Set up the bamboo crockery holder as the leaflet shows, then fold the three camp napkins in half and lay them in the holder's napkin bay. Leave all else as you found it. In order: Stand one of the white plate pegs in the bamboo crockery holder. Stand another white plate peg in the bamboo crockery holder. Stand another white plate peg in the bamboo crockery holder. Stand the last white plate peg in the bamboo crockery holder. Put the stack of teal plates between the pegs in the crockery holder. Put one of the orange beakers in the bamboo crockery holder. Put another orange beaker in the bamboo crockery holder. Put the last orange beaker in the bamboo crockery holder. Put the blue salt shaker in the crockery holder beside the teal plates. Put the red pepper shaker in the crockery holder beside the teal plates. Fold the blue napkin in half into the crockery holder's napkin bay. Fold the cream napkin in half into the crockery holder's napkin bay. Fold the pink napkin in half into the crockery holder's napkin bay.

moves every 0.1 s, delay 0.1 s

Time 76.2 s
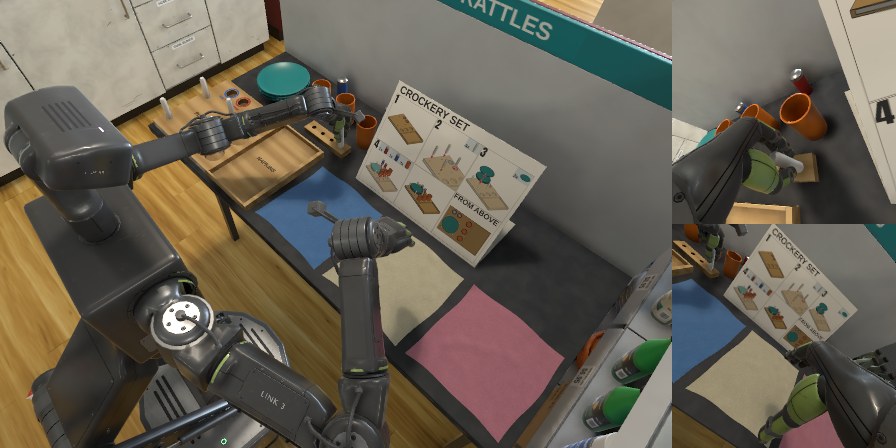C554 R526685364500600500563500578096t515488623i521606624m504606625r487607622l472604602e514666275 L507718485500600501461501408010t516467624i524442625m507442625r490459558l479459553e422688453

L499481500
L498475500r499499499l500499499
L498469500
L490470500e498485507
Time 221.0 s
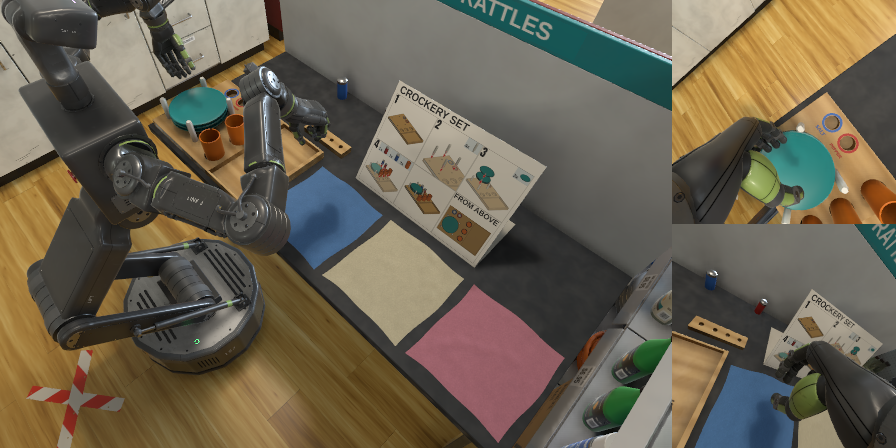C554 R492680440501600500586499551021t515529624i524565625m507565625r490540566l479539559e478648351 L396693526551576459550436442067t515494625i521412625m504412625r488412622l473410609e317663550

B515442500
B516439500
B516439500
B515443500
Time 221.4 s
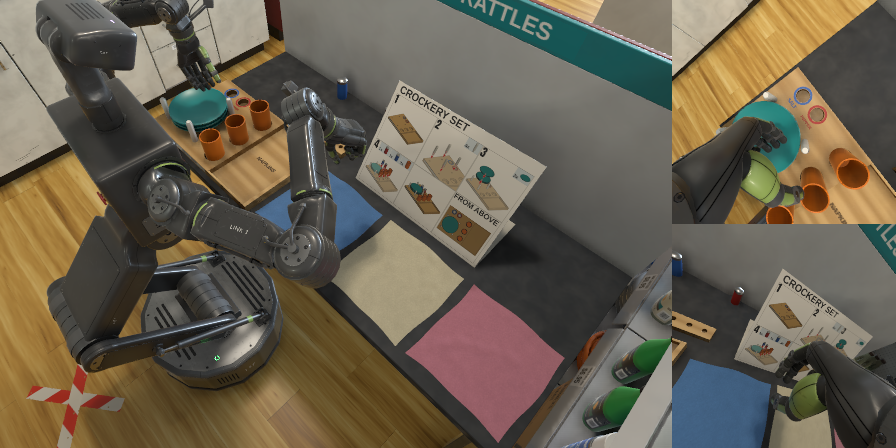C554 R514680425500600500586499552021t515529624i524565625m507565625r490540566l479539559e500648337 L419693510550576460550436442067t515494625i521412625m504412625r488412622l473410609e338663534

B514448500
B511456500
B509465500
B506477500
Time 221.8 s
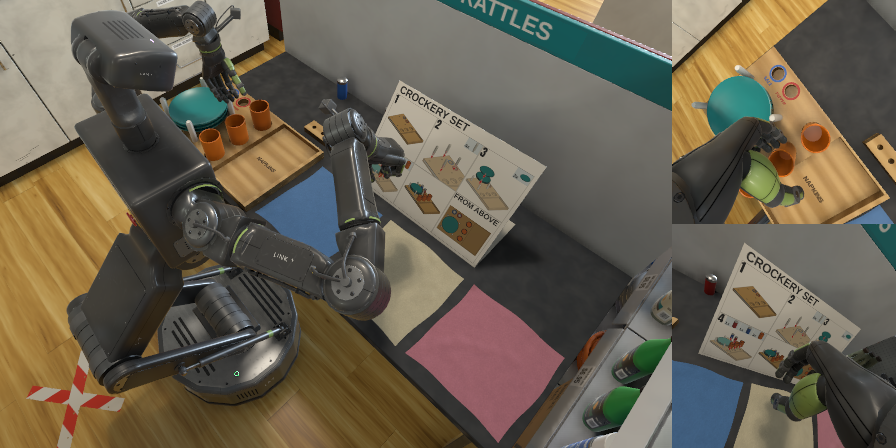C554 R532680413500600501586500551021t515529624i524565625m507565625r490540566l479539559e516648325 L436693499550577460551436442067t515494625i521412625m504412625r488412622l473410609e354663523

B503489500
hold
hold
hold
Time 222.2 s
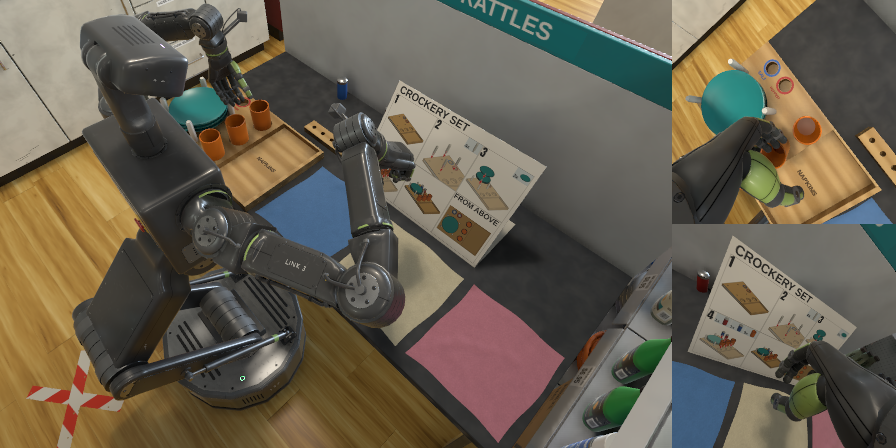C554 R533680412501600500586499552021t515529624i524565625m507565625r490540566l479539559e519648324 L437693498551576459550436442067t515494625i521412625m504412625r488412622l473410609e356663521

hold
hold
hold
hold
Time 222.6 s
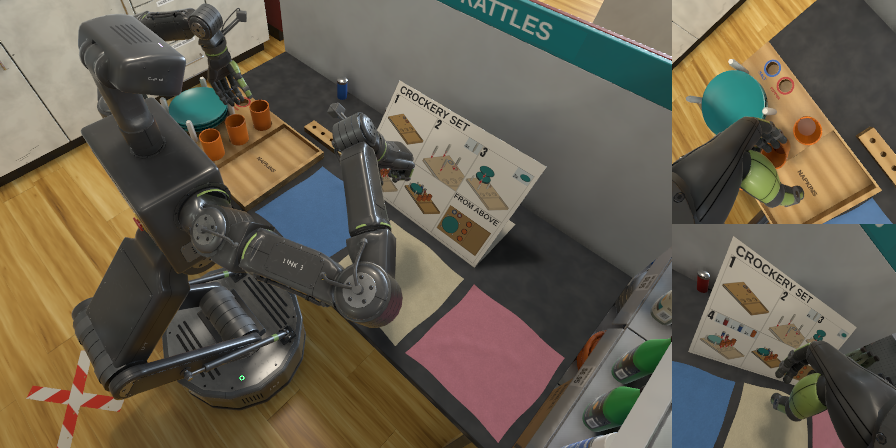C554 R533680412500600501586500551021t515529624i524565625m507565625r490540566l479539559e519648323 L438693497550576460550436442067t515494625i521412625m504412625r488412622l473410609e357663521

hold
hold
Lt500504500i500496501m500498500r500504500l500501500
Lt500509500i501491501m500493500r500520493l501514502
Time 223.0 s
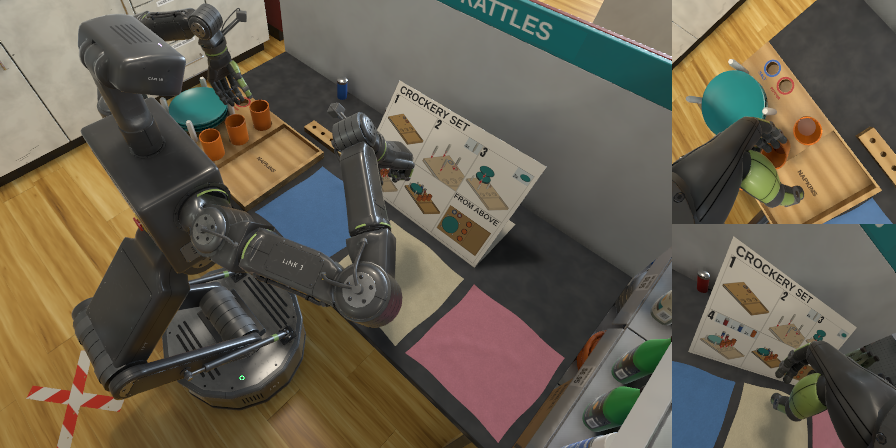C554 R533680412500600500586499551021t515529624i524565625m507565625r490540566l479539559e519648324 L438693498550576460550436442068t515494625i521411625m504412625r488413622l473410609e357663521

Lt500513500i502485499m501486500r501542474l505539493
Lt500513499i502490499m502486500r502542452l507551468
Lt500510498m502489499r502526457l504534453
Li501499500m501494500l502512462
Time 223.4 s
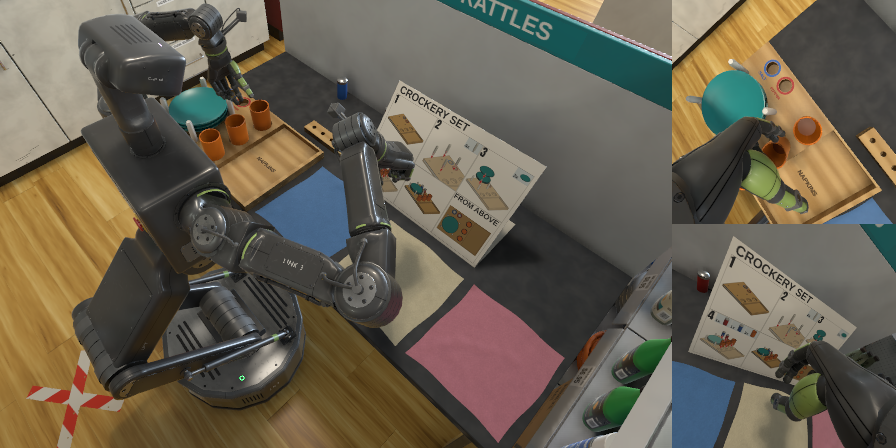C554 R533680412500600500586499552021t515529624i524565625m507565625r490540566l479539559e519648324 L438693498550576460550436442096t515509624i523397625m506396625r490460577l479463580e357663521

Li501498500l499498483
Li500497499m500499500r500500498l501500496
Lr500500498l501500498
Lr500500498l501500498
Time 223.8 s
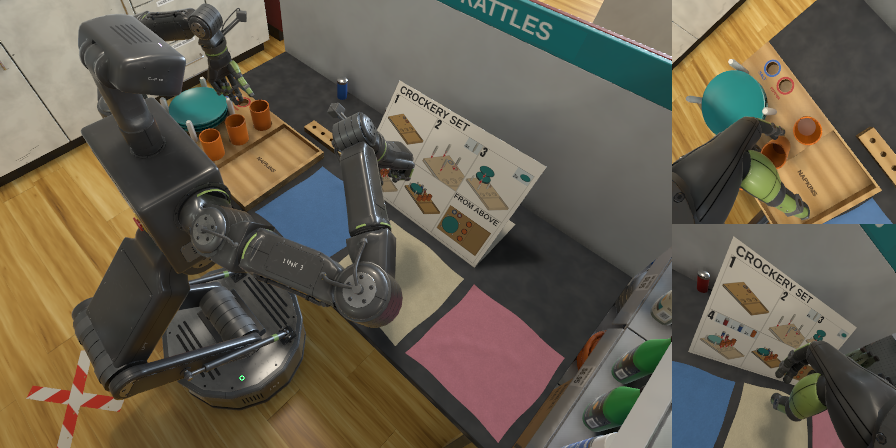C554 R533680412500600500586499552021t515529624i524565625m507565625r490540566l479539559e519648324 L438693498550576460550436442096t515512623i523397625m506394625r490461570l479462563e357663521

Lr500500498l500500498
Lr500500498
Ll500500499
Lr500499499
Ll500499499
Lr500499499
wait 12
L501498501501504501500t500487501i501507500m500508500
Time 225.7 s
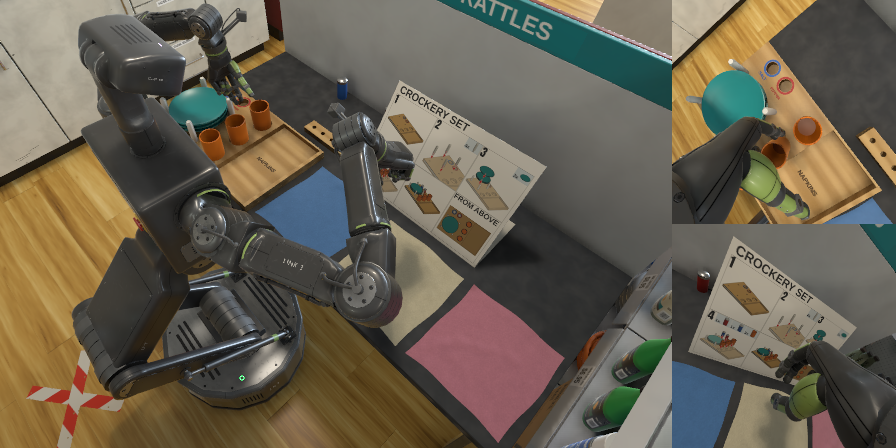C554 R533680412500600500586499552021t515529624i524565625m507565625r490540566l479539559e519648324 L438693498550576460550436442096t515512623i523398625m506394625r490460566l479461560e357663521

L503496504503508502500t500483501i501510500m500512500
L506493506504513502500t500485501i500510500m500512500
L507492508505516503500t500487500i500509499m500512500
L508491508506518504500t500493500i500510500m500512500
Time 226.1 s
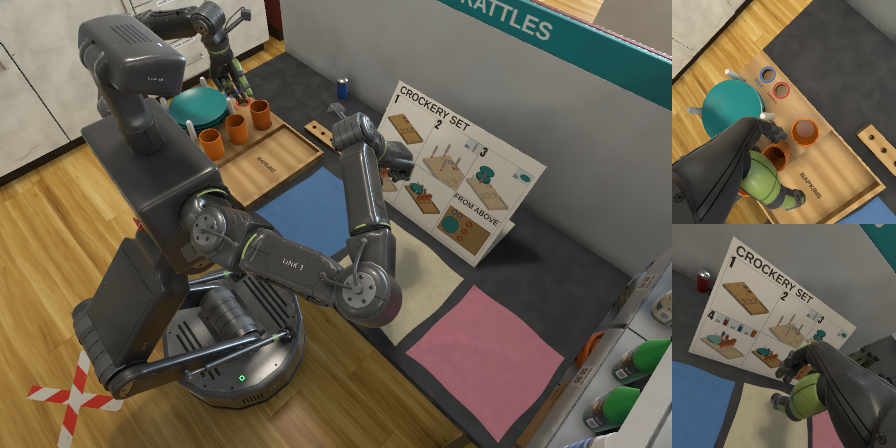C554 R533680412500600500586499552021t515529624i524565625m507565625r490540566l479539559e519648324 L439692499542579456543440433074t515496624i524408626m506406625r490460566l479461560e361662523

L508491508506518504500t500497500i500499500m500501500e512487502
L508491508505518503500t500493500i500502500m500502500r500500498l500500499e509482500
L507491507505518503500t500498500i500504500m500504500r500499500l500501500e507484500
L507492507506518503500t500497500i500503500m500504500r500500499e509487500
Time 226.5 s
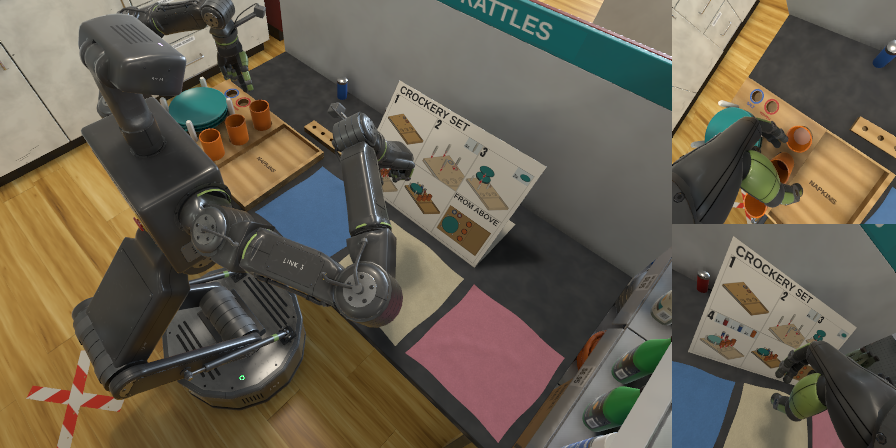C554 R533680412500600500586499552021t515529624i524565625m507565625r490540566l479539559e519648324 L442688503525585454526448419061t515488624i524413625m506412625r490460565l478461559e366656523

L508492508506518503500t500494500i500504500m500505500r500499498l501500498e510485499
L509493507506518503500t500501500m500502500r500500501l501500500e509485499
L509493507506518503500i500502500r500500501e511488499
L510494507506518504500l500500501e511491500
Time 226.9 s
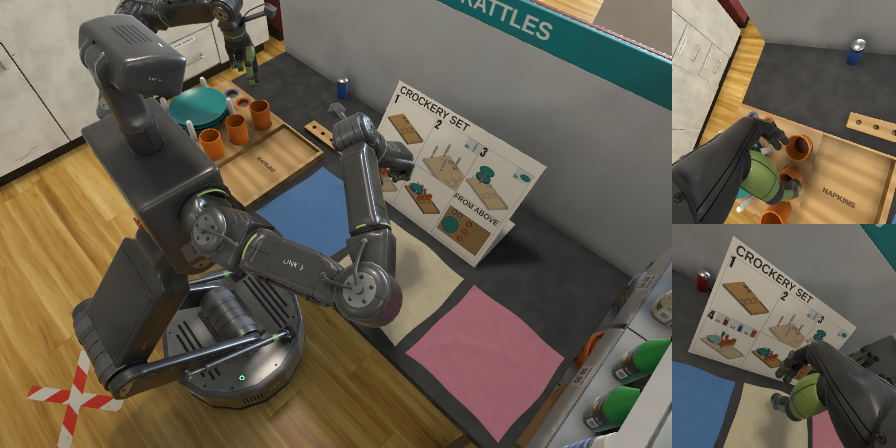C554 R533680412500600500586499552021t515529624i524565625m507565625r490540566l479539559e519648324 L445686507508590457505456410053t515485624i524418625m506418625r490460565l479461559e371650523

L510495507506518503500e511491499
L510496506506518502500t500501500e507489498
L510496506506519501500e506491498
L509497506505519500500
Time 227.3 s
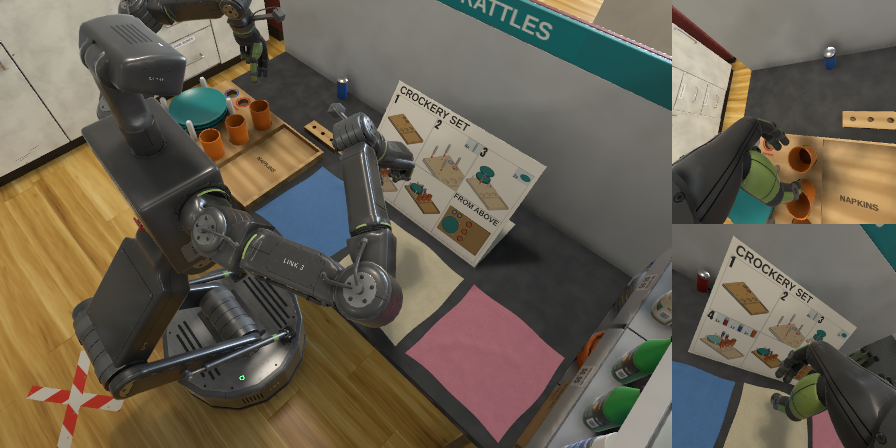C554 R533680412500600500586500552021t515529624i524565625m507565625r490540566l479539559e519648324 L449684510493593465482464408056t515488624i524418626m506418625r490460566l479461559e375646522

L509498506505518499500
L509498505505518499500
L510498505506519499500
L511499505506519499500
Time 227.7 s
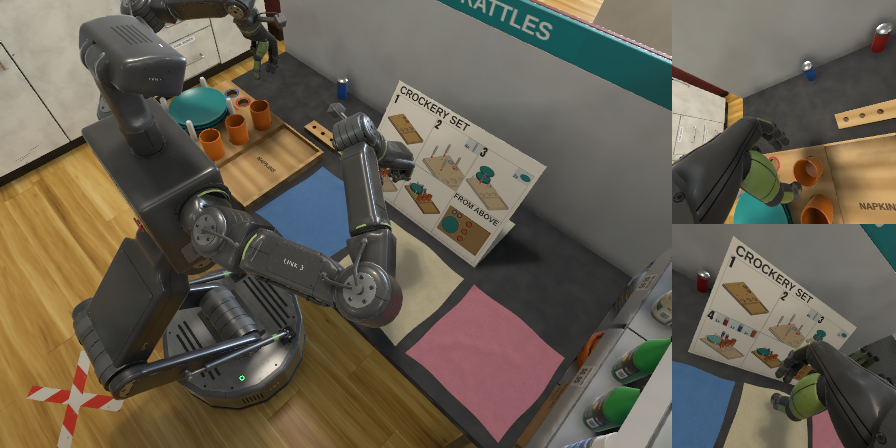C554 R533680412500600500586499552021t515529624i524565625m507565625r490540566l479539559e519648324 L453683513484596475457471415056t515488624i524418626m506418625r490460566l479461559e377647522

L510500505505518500500
L510500506505518500500
L511500506505519499500
L511501506506519499500
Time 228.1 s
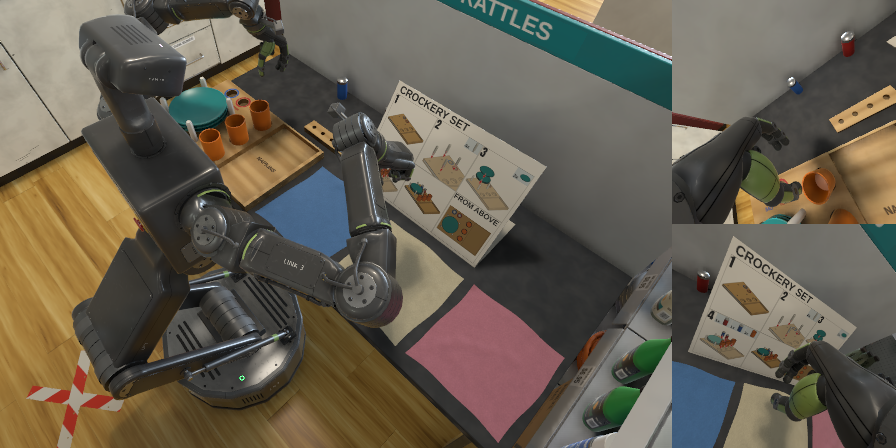C554 R533680412500600500586499552021t515529624i524565625m507565625r490540566l479539559e519648324 L457684516479597486437476426056t515488624i524418626m506418625r490460566l479461559e378647523

L511502506506518499500
L512502506505518499500
L512502506505519499500
L512503507505519499500
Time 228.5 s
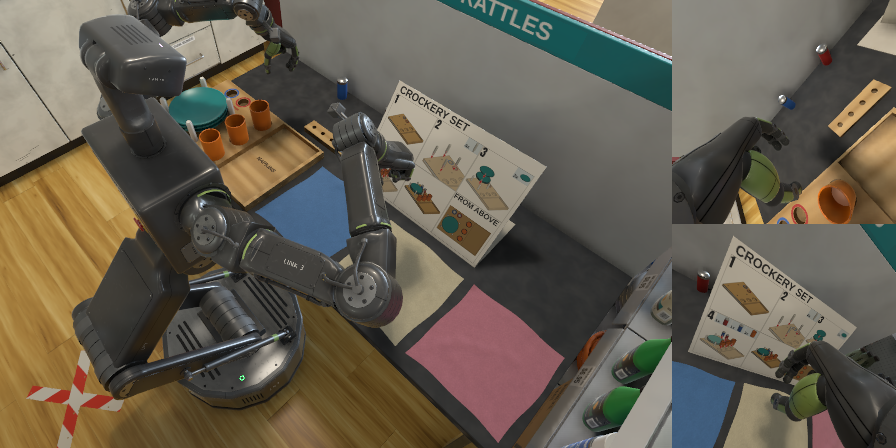C554 R533680412500600500586499552021t515529624i524565625m507565625r490540566l479539559e519648324 L464685520478598502417482447056t515488624i524418626m506418625r490460566l479461559e380649523

L513504507505518499500
L513505507506518499500
L513505508506519498500
L513506508505519497500
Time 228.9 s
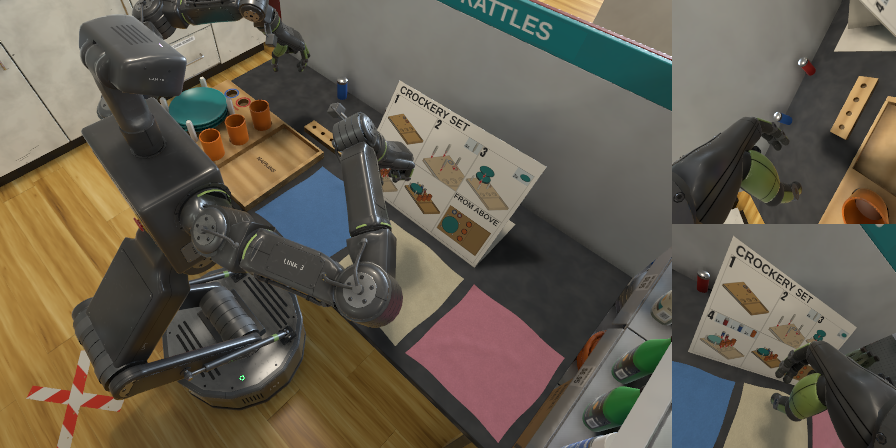C554 R533680412500600500586500552021t515529624i524565625m507565625r490540566l479539559e519648324 L470687524481597516405486471056t515488624i524418626m506418625r490460566l479461559e382652524

L514507509505518496500
L514508510505518496500
L515509511505518495500
L515510511505518495500e501507501
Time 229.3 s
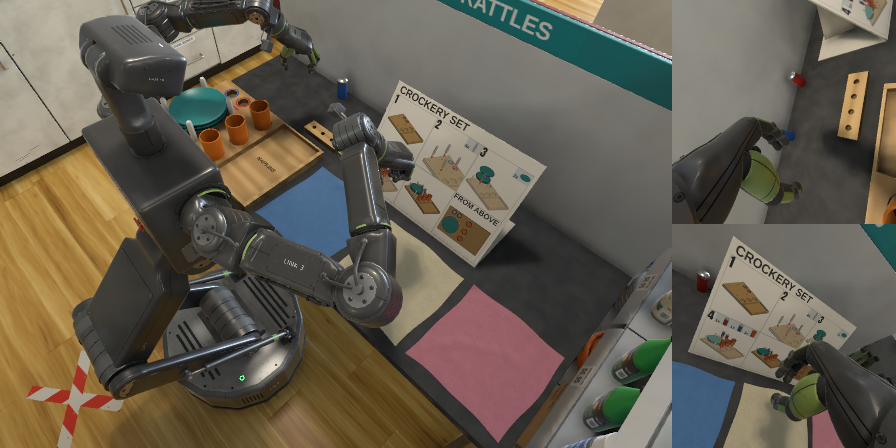C554 R533680412500600501586499552021t515529624i524565625m507565625r490540566l479539559e519648323 L476691528491596527400492497056t515488624i524418626m506418625r490460566l479461559e382656524

L515510511505518495500
L516510511505519496500
L517511511505519496500
L517512512505518495500
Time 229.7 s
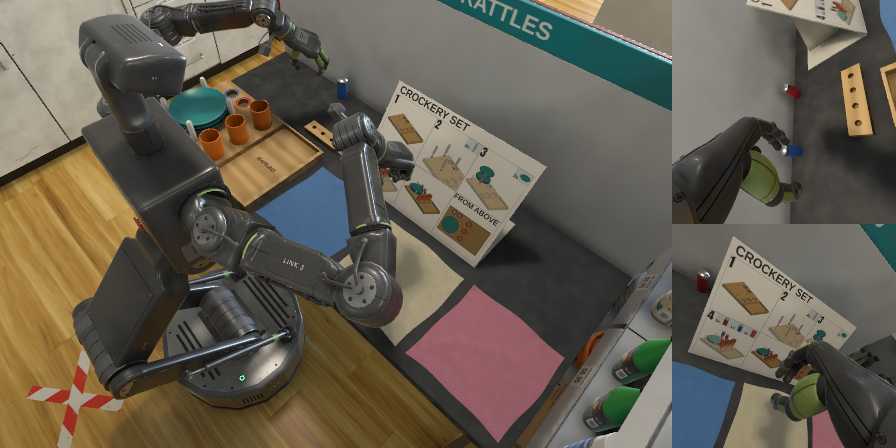C554 R533680412500600500586499552021t515529624i524565625m507565625r490540566l479539559e519648323 L484695534505594534403497524056t515488624i524418626m506418625r490460566l479461559e384660525

L516512513505518495500
L516512513506519495500
L516511512506519496500
L517512512505518496500
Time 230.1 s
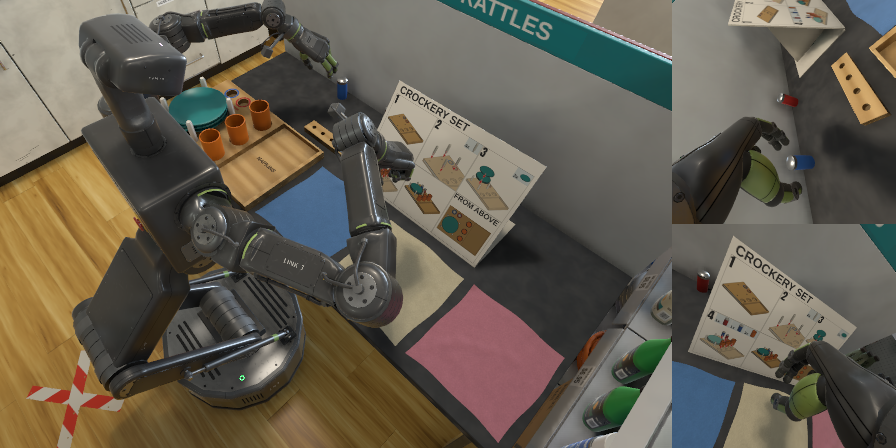C554 R533680412500600500586499552021t515529624i524565625m507565625r490540566l479539559e519648323 L492701539521590538413500550056t515488624i524418626m506418625r490460566l479461559e389666524

L516511512505518496500
L513509510505515496500
L509506507504511497500
L504503503
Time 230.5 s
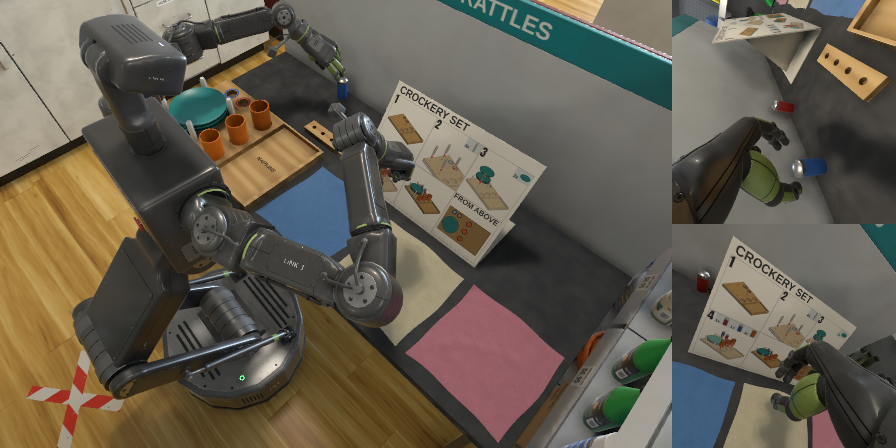C554 R533680412500600500586500552021t515529624i524565625m507565625r490540566l479539559e519648323 L499705544533587537426500567056t515488624i524418626m506418625r490460566l479461559e395670523

L500500501
hold
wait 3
L499499501
hold
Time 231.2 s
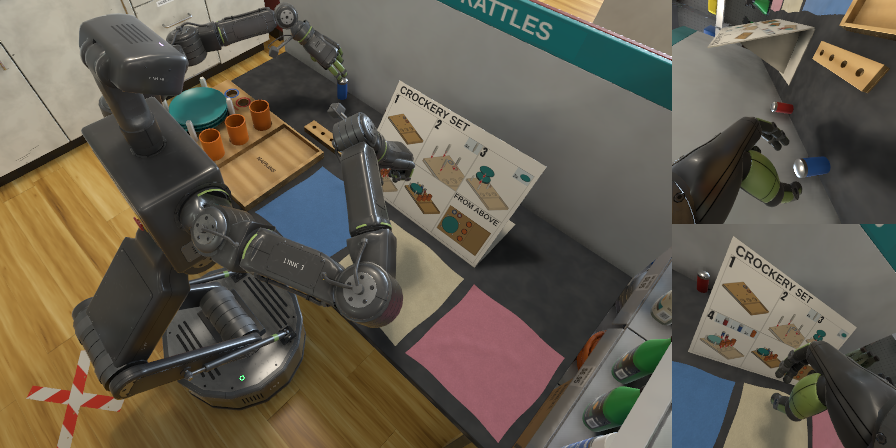C554 R533680412500600501586499552021t515529624i524565625m507565625r490540566l479539559e519648323 L500706545536586537429500570056t515488624i524418626m506418625r490460566l479461559e397671523

hold
hold
L500501501t500498500i500501500m500501500
L502504502t501493500i500503500m500503500r500500498l500500498
L504508503t500498500i500501500m500501500r500500501l501500500
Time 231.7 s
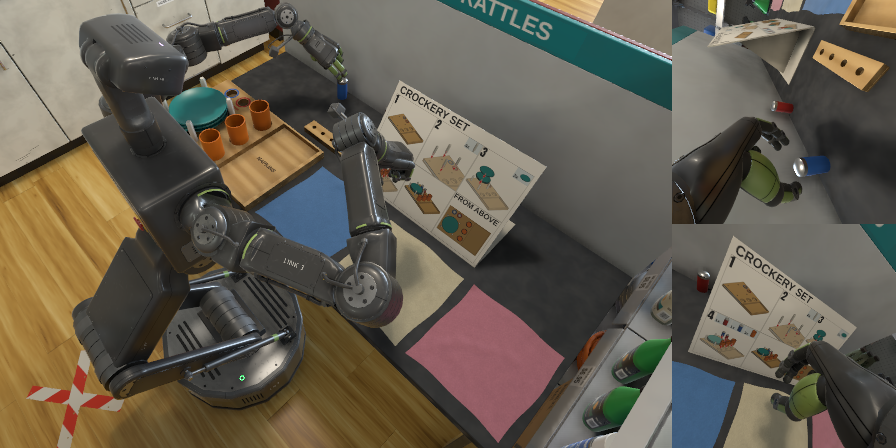C554 R533680412500600500586499552021t515529624i524565625m507565625r490540566l479539559e519648323 L500707546536586537429500570055t515488624i524418626m506418625r490460566l479461559e398671523

L505511504t500494500i500503500m500503500r500500499l500500499
L506512505500501499500t500499500i500501500m500501500r500500501l500500501
L506511504t500494499i500503499m500503499r500500499l500500499
L505511504t500502500i500501500m500501500r500500501l500500501
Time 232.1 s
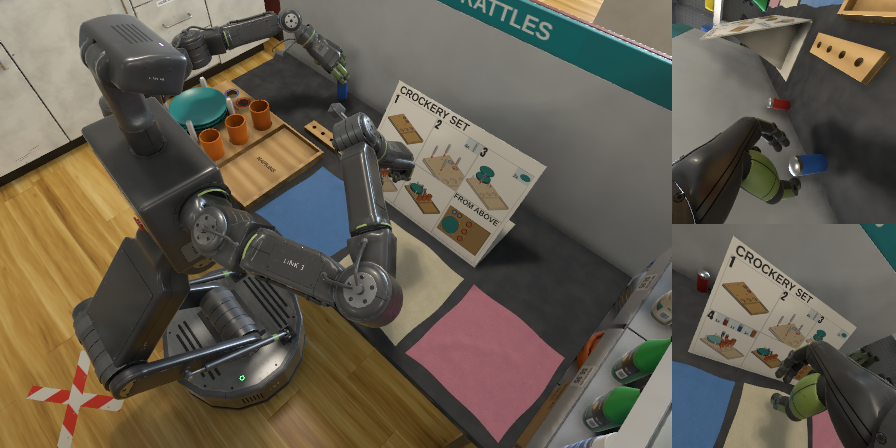C554 R533680412500600500586500552021t515529624i524565625m507565625r490540566l479539559e519648323 L503712547537586536430500571047t515483624i524421626m506421625r490460565l478461559e402674521

L505511504e510502497
L505510504
L504507503
L502506502
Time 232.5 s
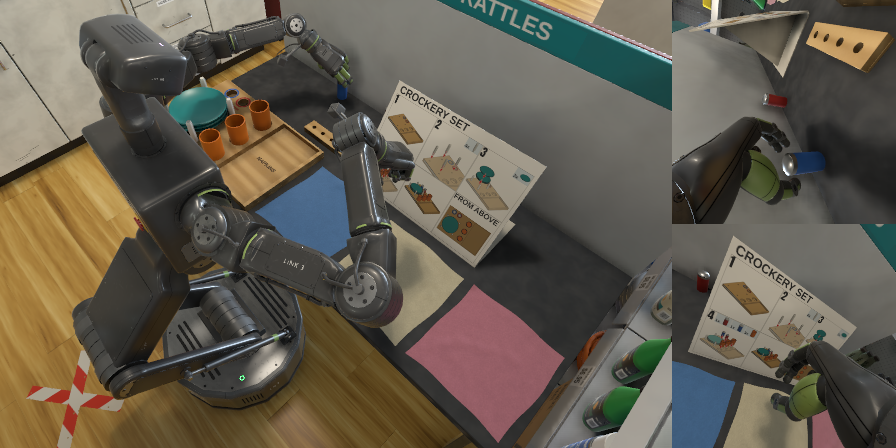C554 R533680412500600500586499552021t515529624i524565625m507565625r490540566l479539559e519648323 L506717549537586536430500571048t515484624i524422626m506421625r490460566l478461560e405675520

L501503502
L500501501
hold
L499499499
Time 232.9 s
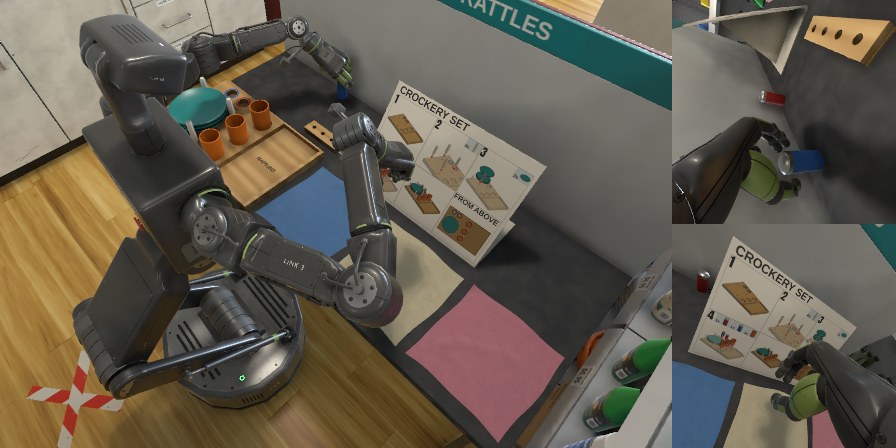C554 R533680412500600500586499552021t515529624i524565625m507565625r490540566l479539559e519648323 L506719550537586536430500571048t515484624i524422626m506421625r490460566l478461560e406676520

hold
Lt500494500i500506500m500506500
Lt500498500i500501500m500501500
L498499499t500494499i500503499m500503499r500500498l501500498
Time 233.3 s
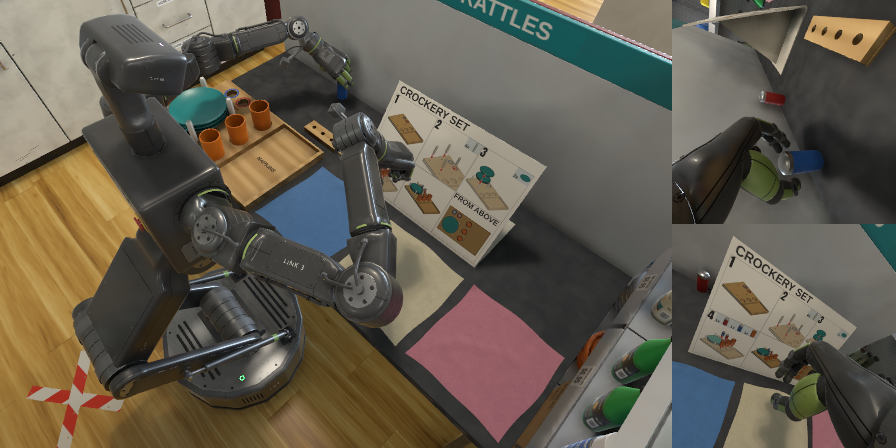C554 R533680412500600501586499552021t515529624i524565625m507565625r490540566l479539559e519648323 L507719550537586536430500571041t515481624i524425626m506425625r490460566l478461560e406676520

Lt500496500i500506500m500505500r500500501l501500500
Li500505500m500505500r500500501
Lt500497500i500504500m500504500r500500501l500500501
Lt500497500i500504500m500504500
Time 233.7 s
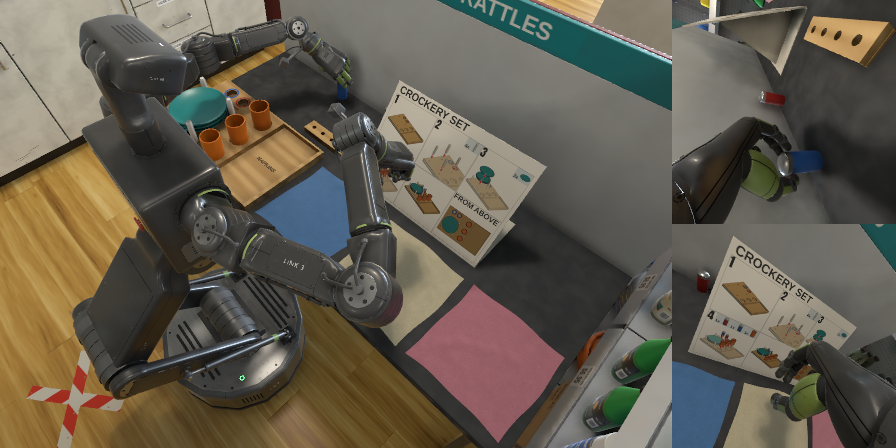C554 R533680412500600500586499552021t515529624i524565625m507565625r490540566l479539559e519648323 L506719550537586536430500571033t515477624i524430625m506429625r490460566l479461560e406676520

Lt500499500i500501500m500501500
Lt500496499i500502499m500502499r500500498l500500499
Lt500495499i500502499m500502499r500500497l501500497
Lt500494499i500503499m500503499r500500497
Lr500500497l501500497
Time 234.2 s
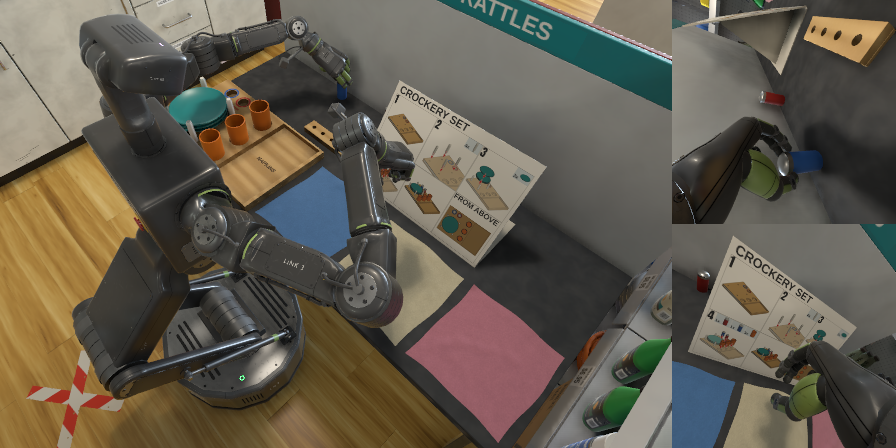C554 R533680412500600500586500552021t515529624i524565625m507565625r490540566l479539559e519648323 L506719550537586536430500571030t515475624i524432625m506430625r490460564l479461557e406676520

Lr500500497l500500497
Li499503500r500500497
Lr500500497l500499498
hold
hold
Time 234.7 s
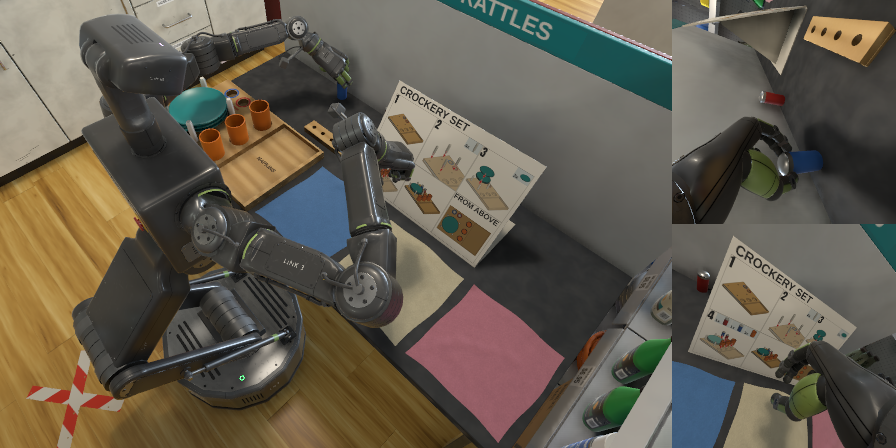C554 R533680412500600500586499552021t515529624i524565625m507565625r490540566l479539559e519648323 L506719550537586536430500571029t515475624i523432625m506430625r490460559l479460554e406676520

L499498500m500503499r500499499l500499499
L499497499
L498495499
L498495499r499499499
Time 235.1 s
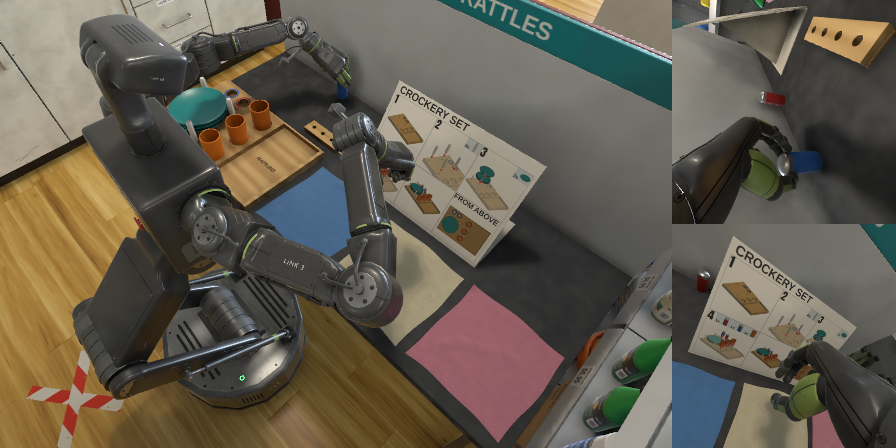C554 R533680412500600500586500552021t515529624i524565625m507565625r490540566l479539559e519648323 L506718550537586536430500571029t515475624i523432625m506430625r490459559l479459553e406676520

L498494500
L498494499
L498494499
L498495499
